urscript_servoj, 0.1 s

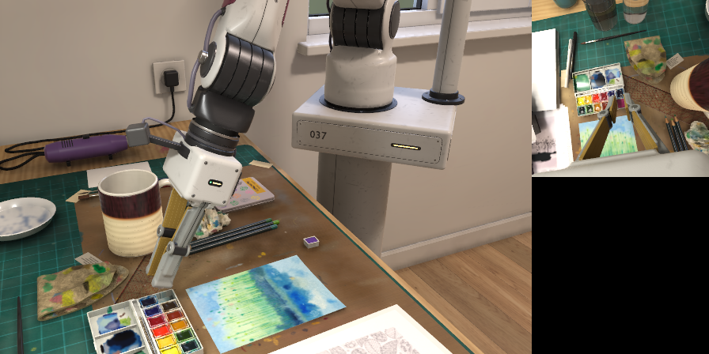R joints 5 42 104 -50 19 -99, 617 -125 56, 32 -28 -91, -66 -75 0, 16. Camera 1067 204 452, -84 -34 -44, -37 93 0
servoj([0.0932, 0.7413, 1.8173, -0.8661, 0.3352, -1.7203])
rq_move(226)

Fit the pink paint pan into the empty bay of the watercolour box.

servoj([0.0883, 0.7712, 1.8140, -0.9419, 0.3234, -1.6349])
rq_move(230)
